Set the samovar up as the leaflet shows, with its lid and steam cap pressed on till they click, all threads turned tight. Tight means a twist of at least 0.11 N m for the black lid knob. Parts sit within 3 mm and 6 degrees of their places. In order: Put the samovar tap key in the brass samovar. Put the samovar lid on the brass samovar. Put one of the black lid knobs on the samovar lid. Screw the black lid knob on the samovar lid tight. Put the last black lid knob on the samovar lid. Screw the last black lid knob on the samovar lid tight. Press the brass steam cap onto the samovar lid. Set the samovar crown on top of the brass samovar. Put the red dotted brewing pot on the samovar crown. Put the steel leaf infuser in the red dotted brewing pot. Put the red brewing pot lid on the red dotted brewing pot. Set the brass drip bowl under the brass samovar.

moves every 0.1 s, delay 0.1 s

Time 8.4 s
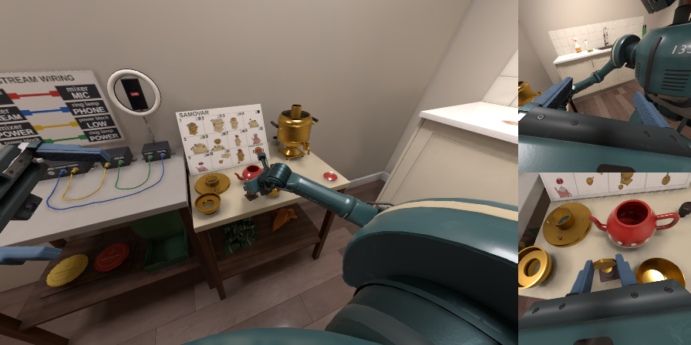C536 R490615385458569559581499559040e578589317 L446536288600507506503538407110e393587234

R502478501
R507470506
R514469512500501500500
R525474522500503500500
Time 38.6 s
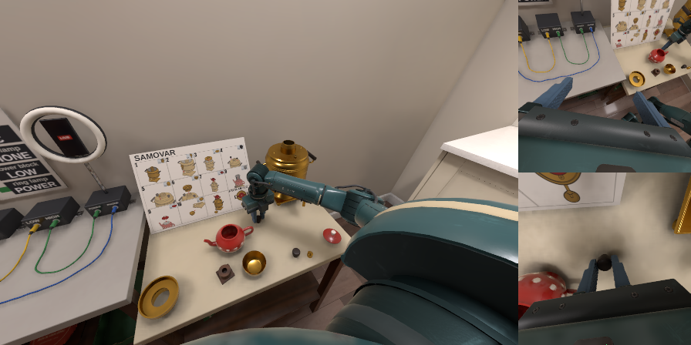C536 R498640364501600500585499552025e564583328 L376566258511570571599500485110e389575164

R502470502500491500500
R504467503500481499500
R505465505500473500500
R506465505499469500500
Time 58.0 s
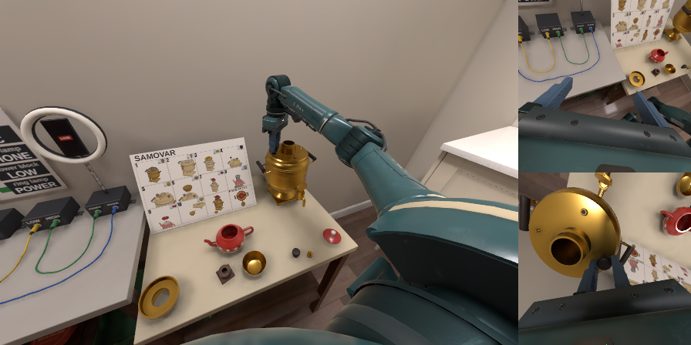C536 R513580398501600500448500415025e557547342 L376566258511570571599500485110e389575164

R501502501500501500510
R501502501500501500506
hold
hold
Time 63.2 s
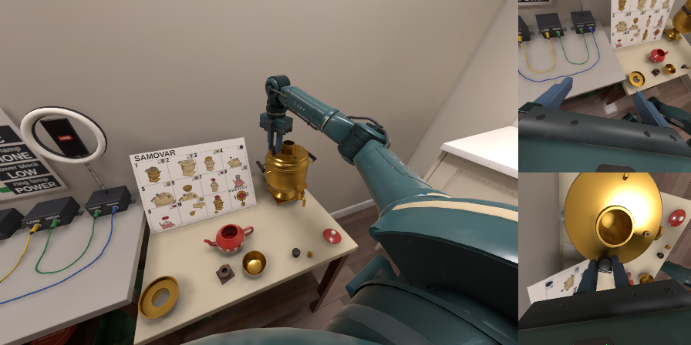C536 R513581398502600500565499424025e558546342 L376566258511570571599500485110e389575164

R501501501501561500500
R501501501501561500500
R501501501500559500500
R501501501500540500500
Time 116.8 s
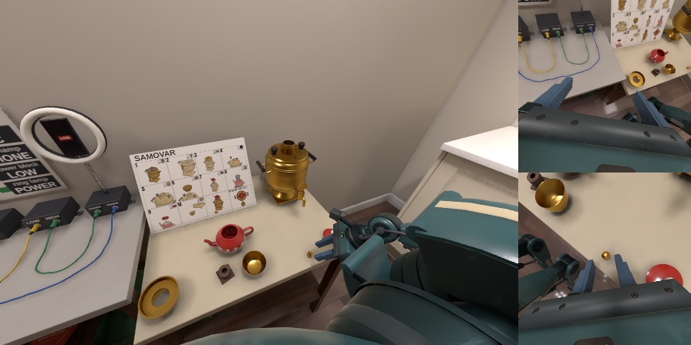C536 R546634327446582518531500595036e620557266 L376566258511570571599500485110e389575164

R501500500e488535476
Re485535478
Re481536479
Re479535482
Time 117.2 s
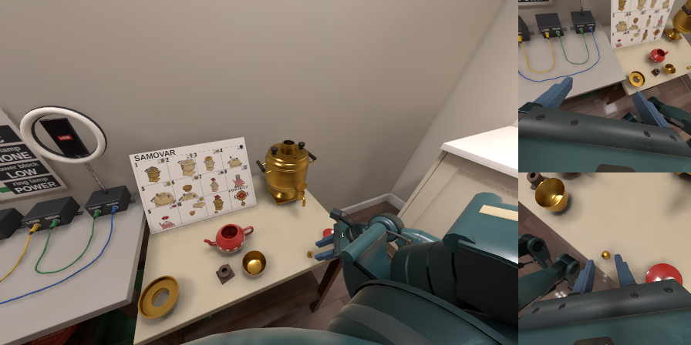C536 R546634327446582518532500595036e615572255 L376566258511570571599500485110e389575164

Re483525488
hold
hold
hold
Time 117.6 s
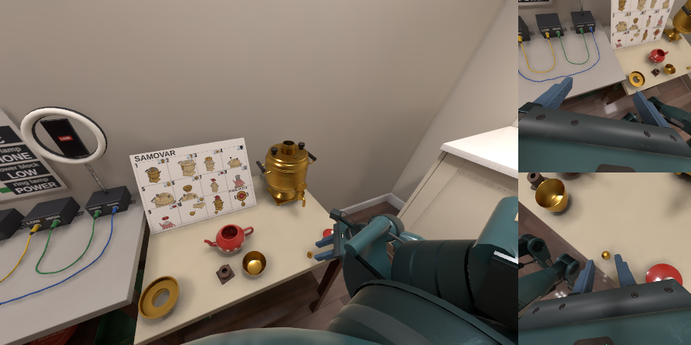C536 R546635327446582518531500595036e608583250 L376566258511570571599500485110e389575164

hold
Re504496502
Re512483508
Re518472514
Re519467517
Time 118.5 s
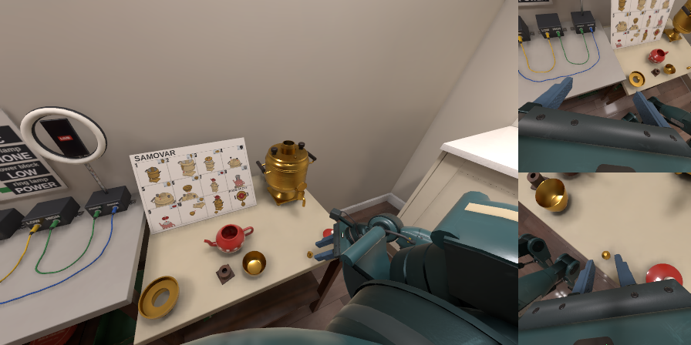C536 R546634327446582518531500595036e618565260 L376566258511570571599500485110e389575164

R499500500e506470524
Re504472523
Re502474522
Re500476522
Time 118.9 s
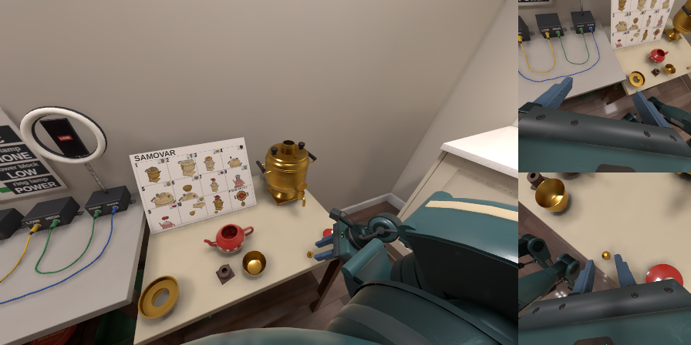C536 R546634327446582518531500595036e621553269 L376566258511570571599500485110e389575164

Re499477521
Re498479520 Le500499500
Re496481519
R500501499e495483519
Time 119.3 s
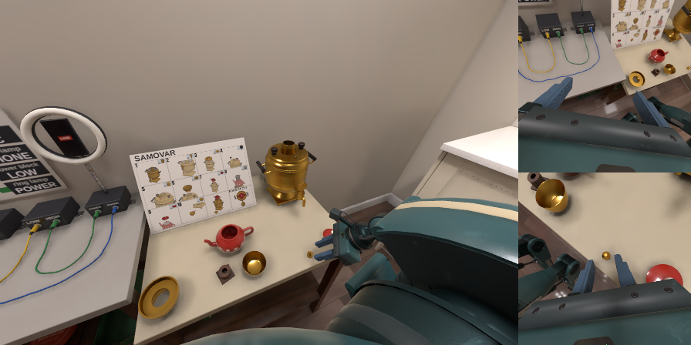C536 R546634327446582518531500595036e620543278 L376566258511570571599500485110e389575164

Re495483518
Re495485516
Re495487514
Re494489514
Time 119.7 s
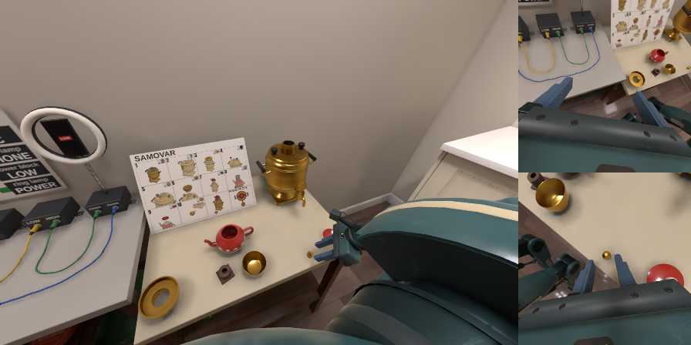C536 R546634327446582518531500595036e618536286 L376566258511570571599500485110e389575164

Re494488514
Re494489513
Re494492511
Re494493509
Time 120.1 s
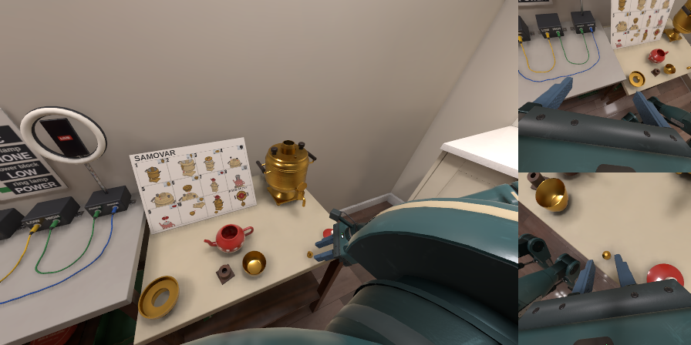C536 R546634327446582518531500595036e616531292 L376566258511570571599500485110e389575164

Re494493508
R500500500499501500500e494494508
Re496495506
Re496496505
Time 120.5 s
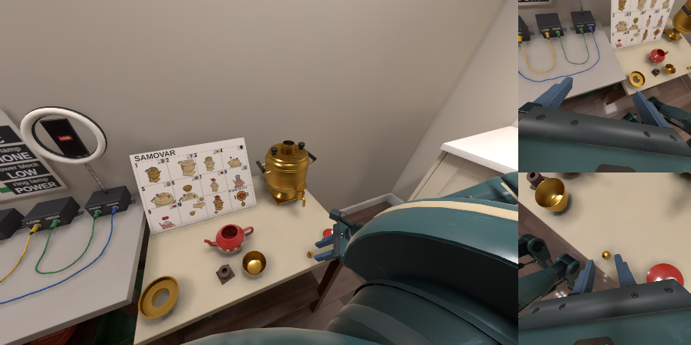C536 R546634327446582518532500595036e614528296 L376566258511570571599500485110e389575164

Re497497504
Re497498503
R500501500e496497506 Le499500500
R498506501e493500511
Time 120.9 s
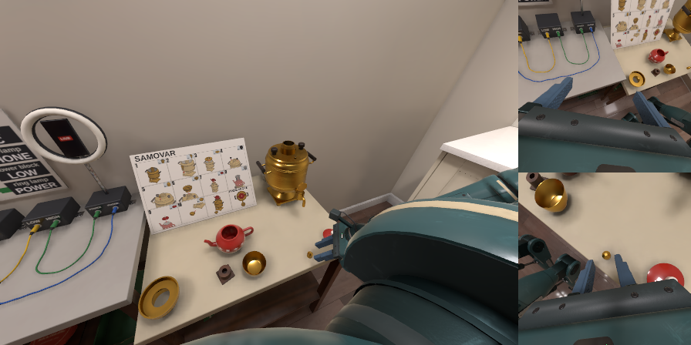C536 R546634327446582518532500595036e613527297 L376566258511570571599500485110e389575164

R496512503e492506515
R494515504500499499500e492509521
R492515504e490510521 Le500500500
R492512503500500500500e492510517
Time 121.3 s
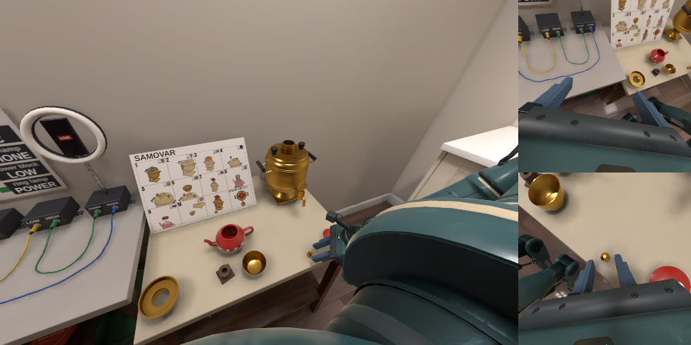C536 R544638328446583517531500595036e610529303 L376566258511570571599500485110e389575164

R494509502500501500500e497508510
Re499504504
hold
R500501500500500500492
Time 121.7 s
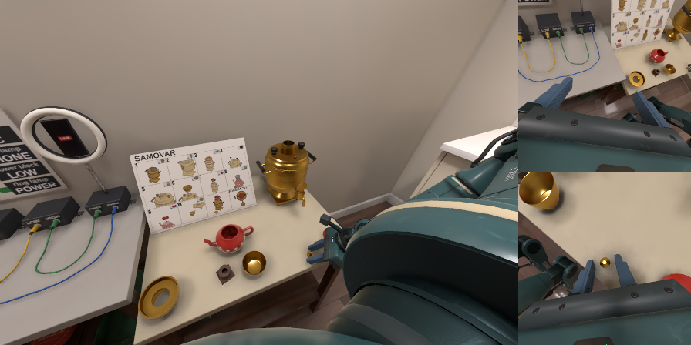C536 R542642329446583518532500595036e608532308 L376566258511570571599500485110e389575164

hold
hold
R499501498499500500492
hold
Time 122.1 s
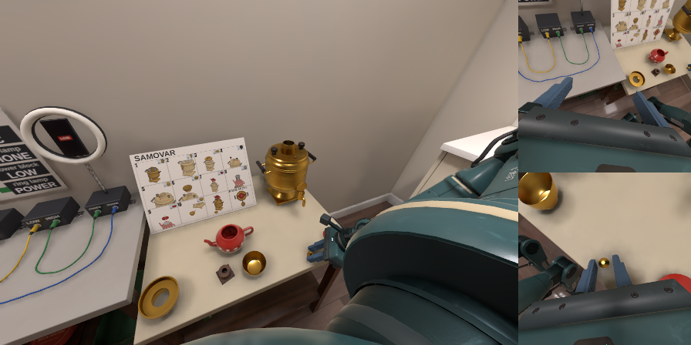C536 R542642329447583518532500595028e608532308 L376566258511570571599500485110e389575164

R499501498499500500492
hold
R500501499500500500493
hold
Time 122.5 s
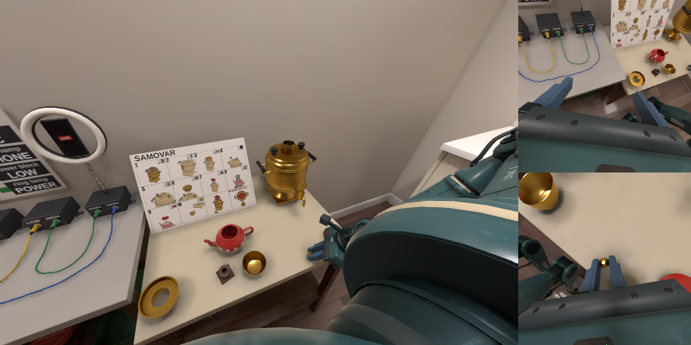C536 R542642329447583518532500595017e607532308 L376566258511570571599500485110e389575164

R500501499499500500493
hold
hold
R500491500500499500500
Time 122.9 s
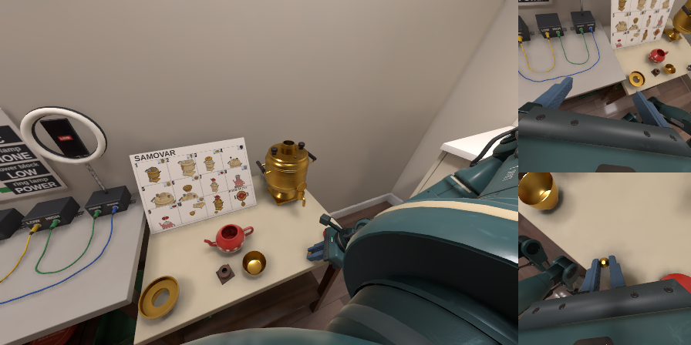C536 R542642329447583518532500595017e607532308 L376566258511570571599500485110e389575164

R500480501
R498470509500501500500
R496466516500502500500
R494463524500502500500
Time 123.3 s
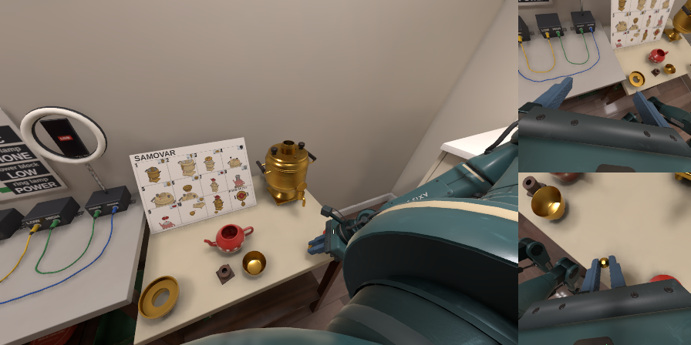C536 R541633331447583518533500595017e607525306 L376566258511570571599500485110e389575164

R492461529500503500500
R492460531500504500500
R492460532500504501500
R492460532500503501500e492480495
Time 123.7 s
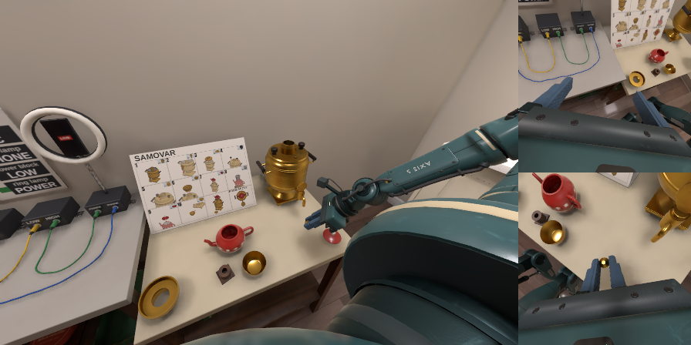C536 R538616344448583521537500593017e604512304 L376566258511570571599500485110e389575164

R492460532500503500500e490480497
R492462533500503500500e491485498
R493463535500503501500e493490500
R495464537500503501500e493493503
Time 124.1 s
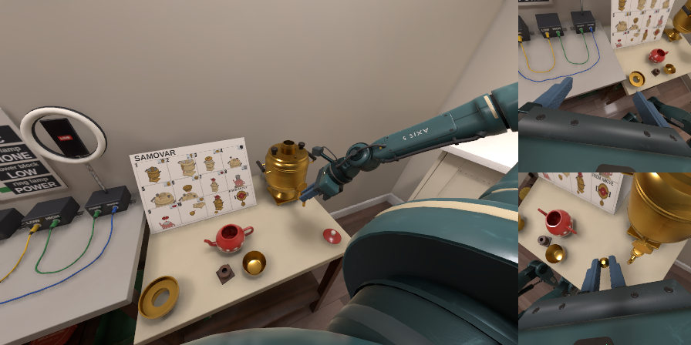C536 R535599358449583523542501591017e600504303 L376566258511570571599500485110e389575164

R497466539500503500500e493496506
R498469539500503500500
R499472539
R499475538501502500500
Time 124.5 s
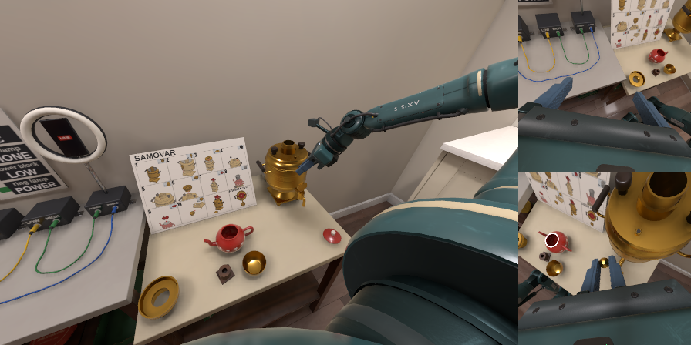C536 R533584374450583525545501589017e597502305 L376566258511570571599500485110e389575164

R500478535501502500500
R500484529500502500500
R500490522
R500499513
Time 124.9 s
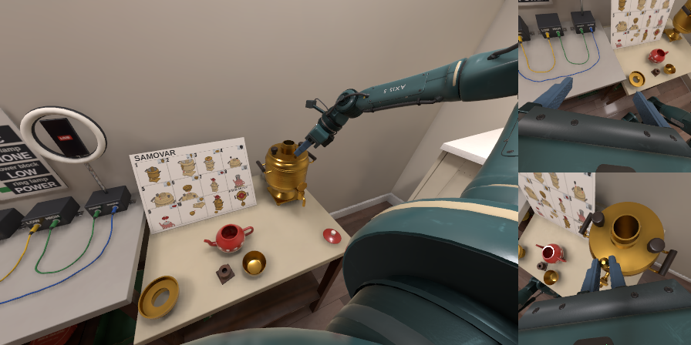C536 R533576388450583526548501588017e593504311 L376566258511570571599500485110e389575164

R500505505
R500506501
R500504500
hold
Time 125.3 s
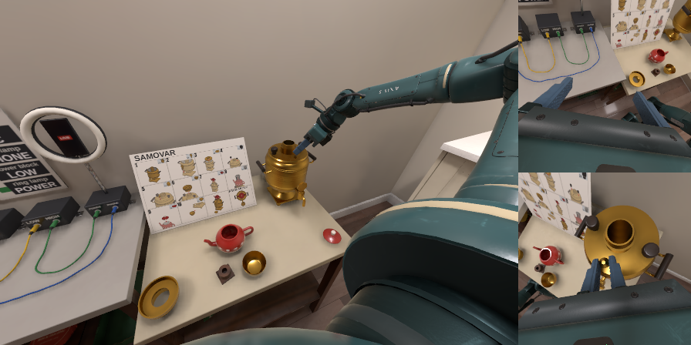C536 R533578391450583526548501588017e592505313 L376566258511570571599500485110e389575164

hold
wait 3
R499501500501500500500
R498503499502501500500
R498504499
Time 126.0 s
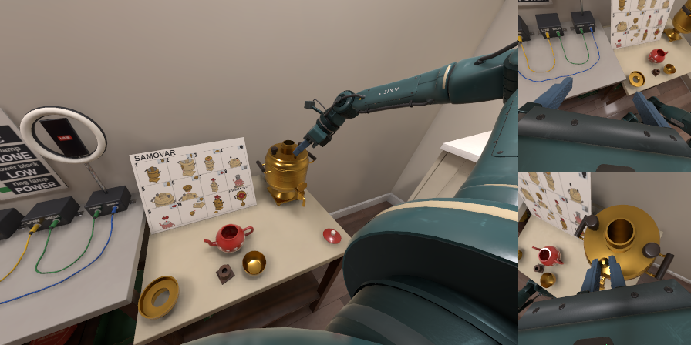C536 R533578390450583527548500588017e592505313 L376566258511570571599500485110e389575164

R499504500501500500500
R499505500
R500505500
R500505500
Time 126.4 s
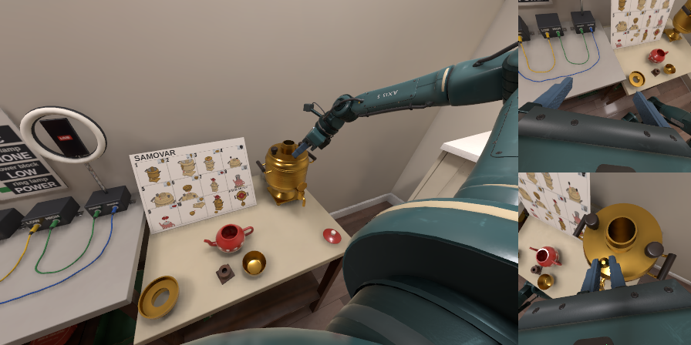C536 R532580390451582528548499588017e592506313 L376566258511570571599500485110e389575164

R500506500
R500506500
hold
hold
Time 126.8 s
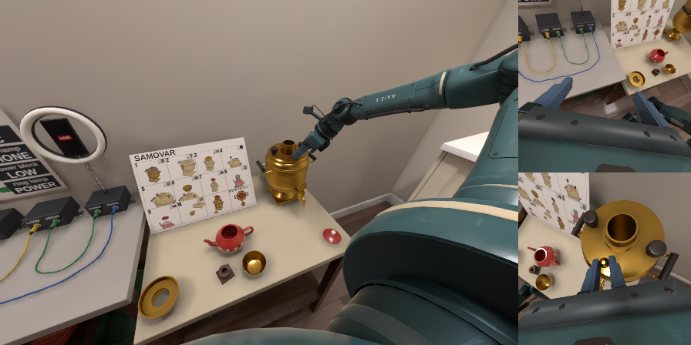C536 R532582390450582528548499588017e592507314 L376566258511570571599500485110e389575164

R500503500
R500505500
R500507500
R500509500
R500510500
R500511499
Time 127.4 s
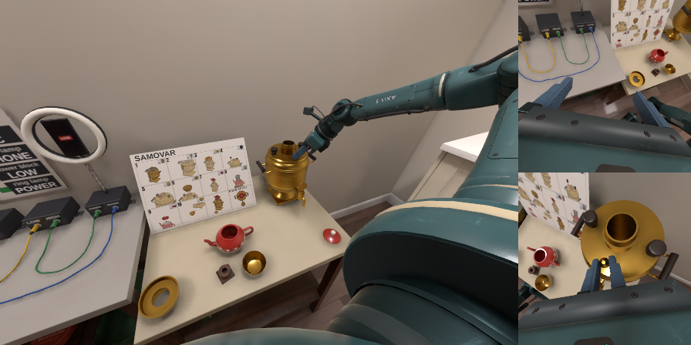C536 R532583391450582529548498588017e593507315 L376566258511570571599500485110e389575164

hold
hold
R500507499
R500504499
R499502499
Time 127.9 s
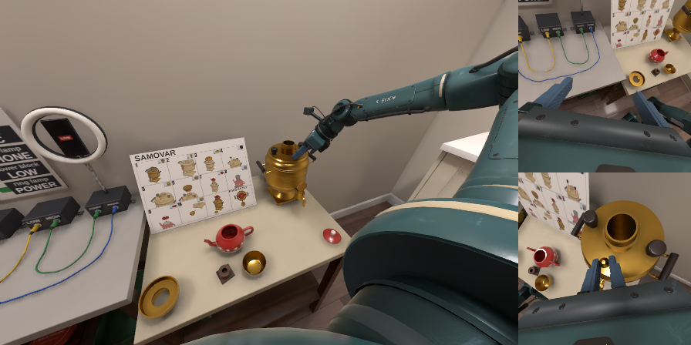C536 R532582391450582529548499588017e593507314 L376566258511570571599500485110e389575164

R499500499
hold
hold
R499500500499500500510
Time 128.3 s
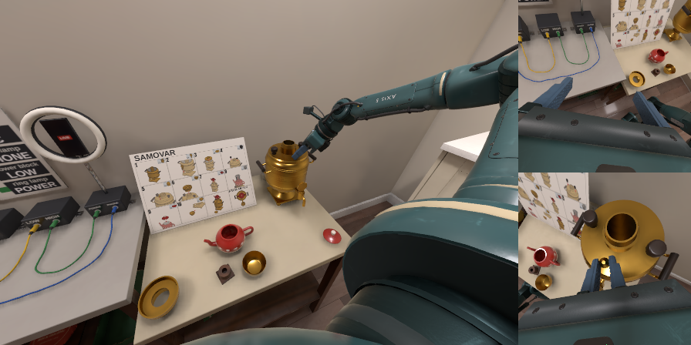C536 R532582390450582529548499588017e592507314 L376566258511570571599500485110e389575164

hold
R500500500
hold
R501498500
R505491498
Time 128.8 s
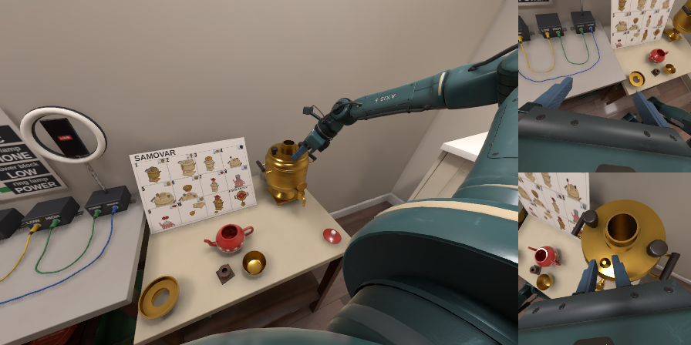C536 R532582390450582528548500588027e592507314 L376566258511570571599500485110e389575164

R508483493501499500540
R506479482501497500540e507487482
R499480471500495500540
R490484461500492499540
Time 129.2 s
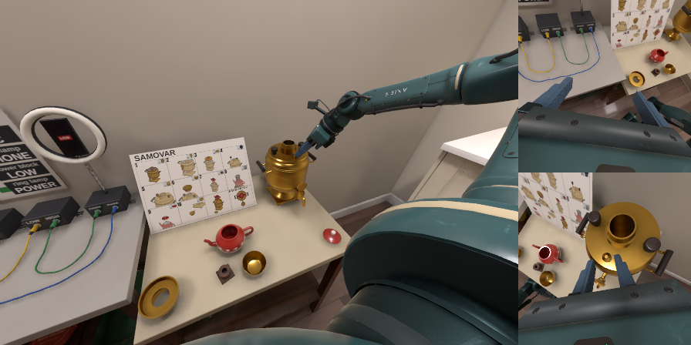C536 R534576387450582528547499588039e595504309 L376566258511570571599500485110e389575164

R482489452499489499540
R479491448499488499540
R479492448500488500540
R479492448500488500535
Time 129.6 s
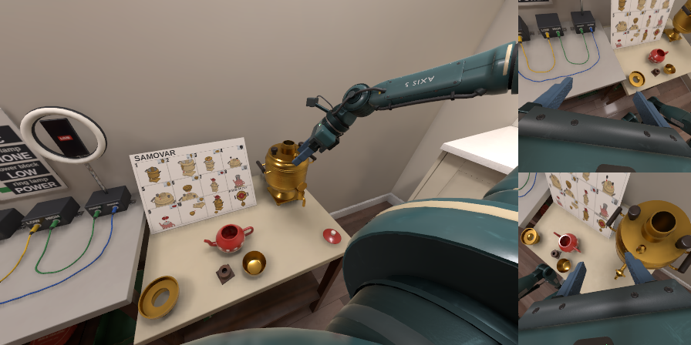C536 R528571368447583520534499594075e597498299 L376566258511570571599500485110e389575164

R479492448499488500500
R479492448499488500500e501490481
R479492449500489500500e500491482
R481493453500490500500e500494485
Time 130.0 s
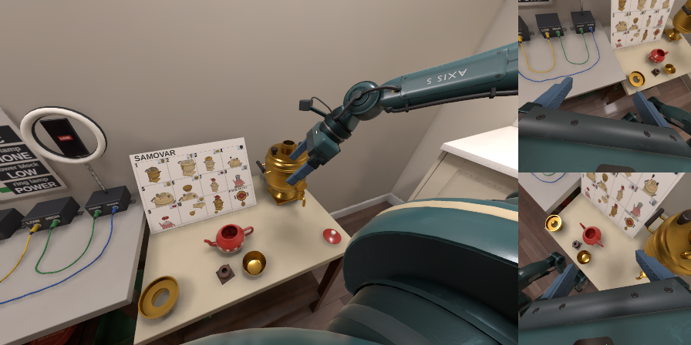C536 R519567345444582511517499598110e599494290 L376566258511570571599500485110e389575164

R484493459499490500500
R488495469499492500500
R491496477500495500500
R495498488500497500500
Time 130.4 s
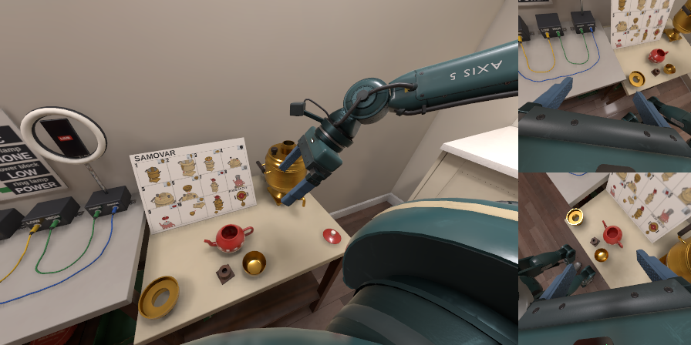C536 R512564328444583503504499600110e600492284 L376566258511570571599500485110e389575164

hold
hold
R500500500
hold
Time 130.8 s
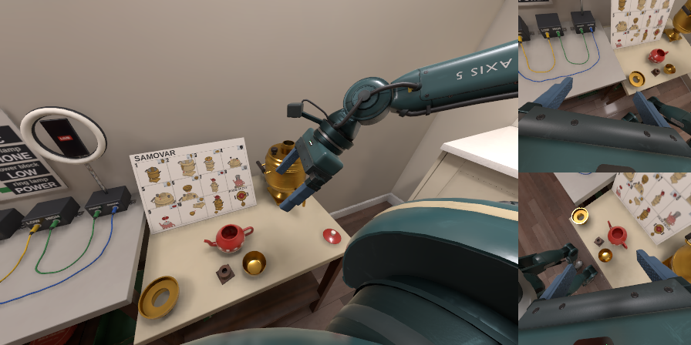C536 R511564325444583502501499600110e600492284 L376566258511570571599500485110e389575164

hold
R500502500499500500500
R501504500e505508505
R501505500498499501500e509515509
R501506499497498501500e511519512
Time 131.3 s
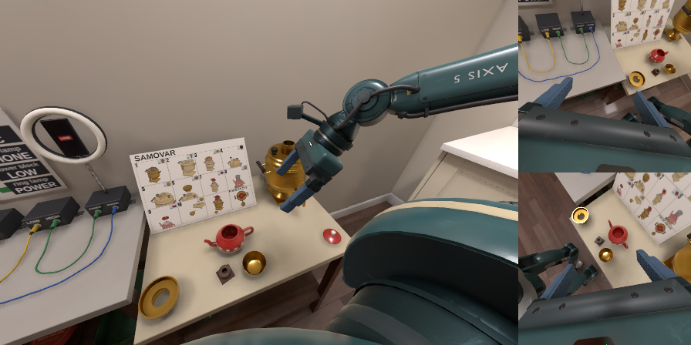C536 R511565325444583501501500600110e601493285 L376566258511570571599500485110e389575164

R501509499497498501500e512523514
R500511500497498501500e513528516
R500513500497497501500e512532519
R499515500497497500500e511536521
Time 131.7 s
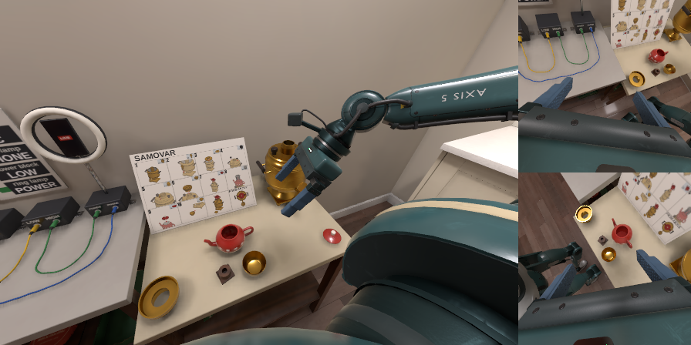C536 R511569325442581495498505600110e606503290 L376566258511570571599500485110e389575164

R496517500497497500500e509540523
R494519501497497500500e506544524
R491521501e502546524
R488521501499498499500e498547525
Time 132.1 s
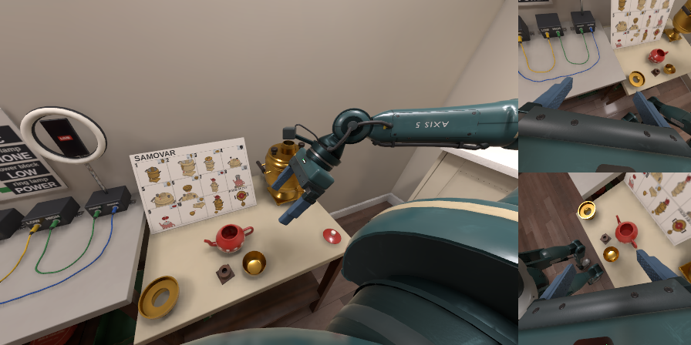C536 R509577325442581488493509599110e609520300 L376566258511570571599500485110e389575164

R484521501499498499500e492549527
R481521502500498499500
R478519501
R476518501502499500500e478545522
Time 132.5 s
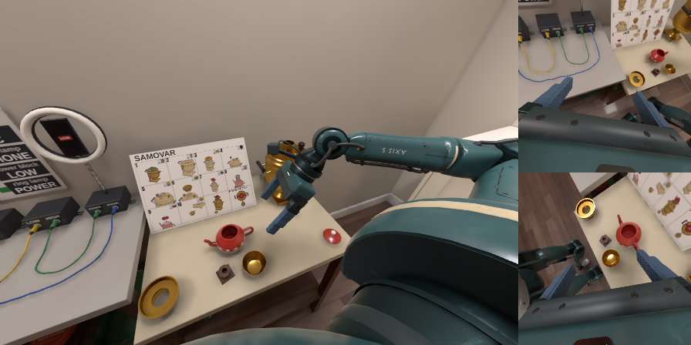C536 R502586325444581486491511599110e606541311 L376566258511570571599500485110e389575164

R473516501503500500500e474539521
R471513500503500500500e473538519
R471510498503501500500
R471508498503501501500
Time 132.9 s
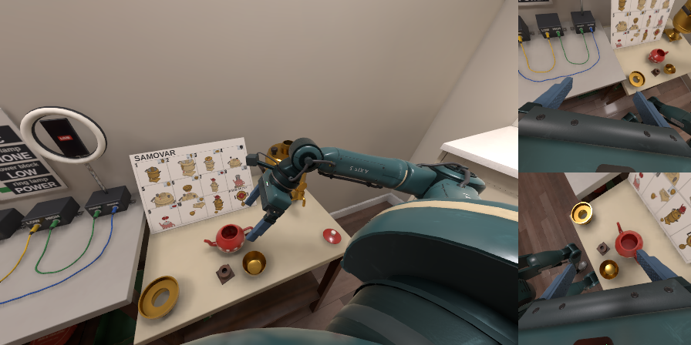C536 R490592325444582488490507599110e596560320 L376566258511570571599500485110e389575164

R472505498503501501500
R474503497503502501500e471526509
R477501497503502501500
R480501497502502501500
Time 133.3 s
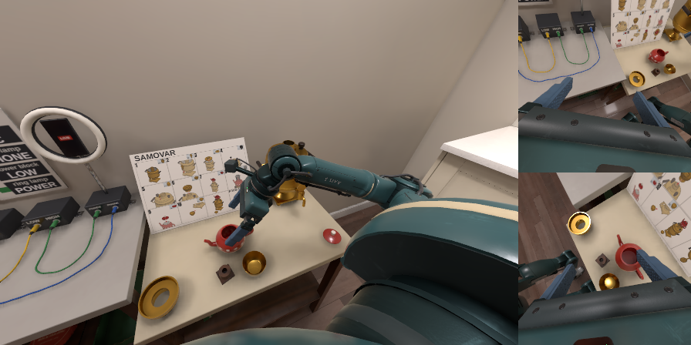C536 R478594324443582493492503600110e583572326 L376566258511570571599500485110e389575164

R484500497502501501500
R488499497501501501500
R493499498501501501500
Re496505499
